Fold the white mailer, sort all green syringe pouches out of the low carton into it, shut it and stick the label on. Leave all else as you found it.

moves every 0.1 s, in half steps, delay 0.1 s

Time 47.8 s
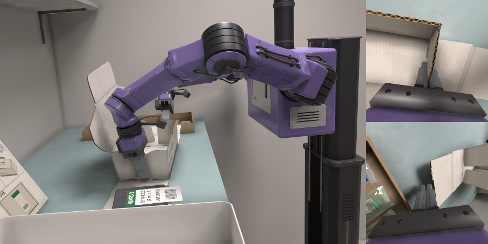C513 R475587611494579438492438422004e554538679 L464593498518598511487513402006e519506450

R493430456484500502500 L500510500489500495500e490504517
R494410444480500502500 L502510504487500495500
R493414432482500500500 L502510502485500496500
R491422420484500502500 L502510502485500496500
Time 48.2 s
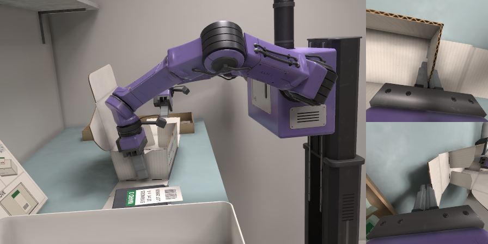C513 R474578603493573432493432427004e552534679 L464593498517598505488507401006e519505453

R490444411488500501516 L502510502487502495500
R489466401
R488490395498500500540
R488506393
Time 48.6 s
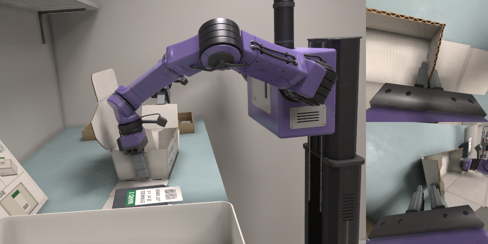C513 R472567587493568427494427432020e544521676 L464593499517599498489500401006e518504456

R486510395502500500527
R487502399504500500500
R488500409510500499500
R491510420518500498500
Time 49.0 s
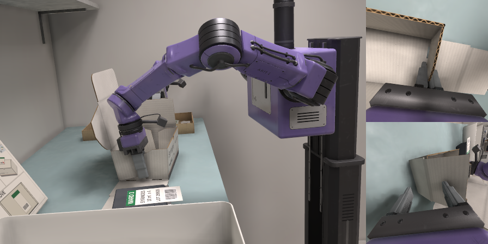C513 R470567568493569428493428431075e531507666 L464593499517599498488500401006e518504456

R493524434526500497503
R494534444532500498500e449438403
R493538458538500498504e459442400
R495540474542500497500
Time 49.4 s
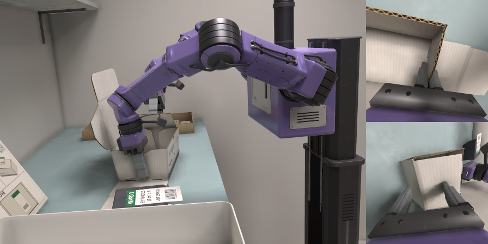C513 R469570556494579439492439421078e520495650 L464593499517599498488500401006e517504456

R497542488544500495500
R498544496544500495500
R498548504544500495493
R499550510542500497500
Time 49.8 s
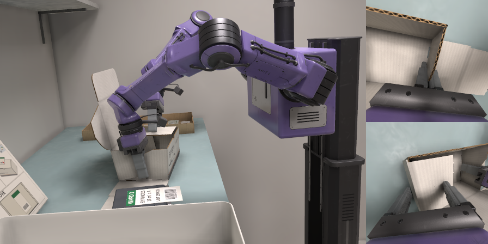C513 R469577552497592461491461408082e515486632 L464593499517599498488500401006e517504456

R500550514540500498486
R500546518540500496500
R500542518540500496485
R500540520542500495500
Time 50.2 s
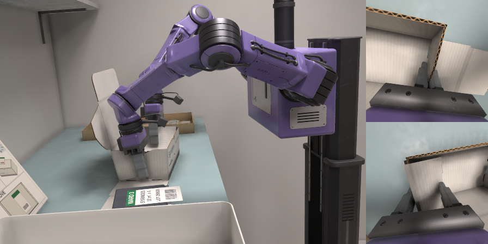C513 R469586554499599486491486401061e513483615 L464593499516599498488500401006e517504456

R500540522544500495500e491512415
R501540528548500495500e491520415
R501534530540500496505e493518432
R502526534526498497500
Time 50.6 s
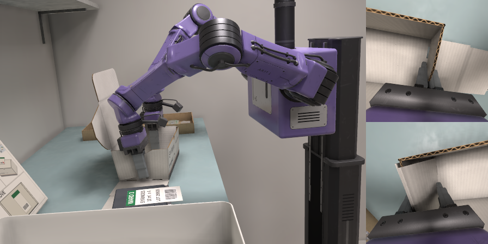C513 R469589557501599510490510401048e512483601 L464593499516599498488500401006e517504456

R502520532514498496468 L500510498
hold
hold
hold
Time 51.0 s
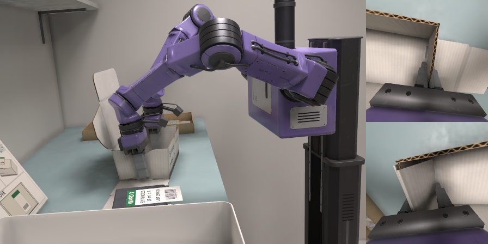C513 R470591561501598519490519402037e512484598 L465593499516599498487500401007e517504456

R501518506
R501526506
R501536508
R501544508514500496492
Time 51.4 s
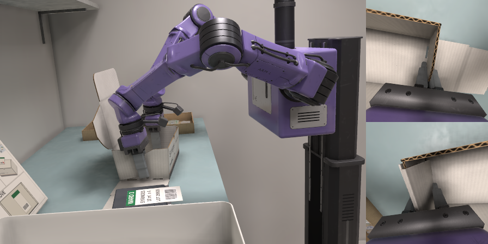C513 R470591561501599516490516402030e512484600 L465593499516599498488500401006e517504456

R501548508
hold
R501534506510500497500
R500526504500500498500
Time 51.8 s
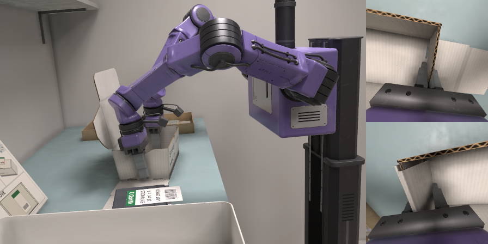C513 R470593561500599514490514402030e511484600 L465593499516599498488500401006e517504456

R500522500490500499490
R500522500482500500500
R500522500484498500490 L500510498499500494534
R500522504494498499490
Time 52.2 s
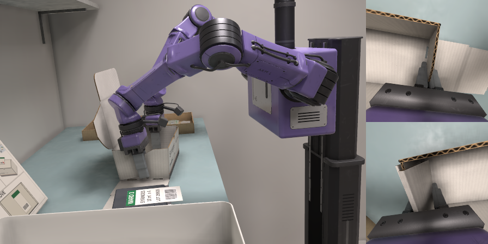C513 R470593559499600502490502401028e511484606 L465593499516599498488500401006e517504456

R501522508502498498490
R501522508504498498490 L498510498
R501520506504498498490 L498484498
R501520506502498498490 L498440498
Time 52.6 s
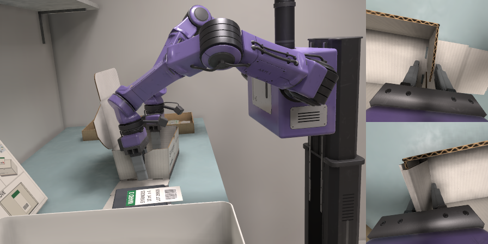C513 R470593559499600498490498401024e511484608 L465593499517599498488500401040e517504456

R500520504502498498490 L495396494e526456495
L496374482e533452488
L494386460508498499500e540466465
L489414435523496504500e549490432
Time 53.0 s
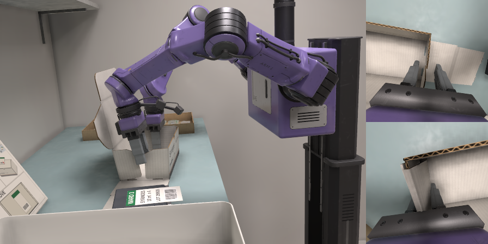C513 R470593559500600499490499401021e511484608 L465578497518598498488500401040e521498455

R500520504498498500500 L484444409537496504467
R500520504492498501490 L482466389543494505500
R500520504486498502500 L483480381545494505500
R500520504482498502500 L483488379543494505500
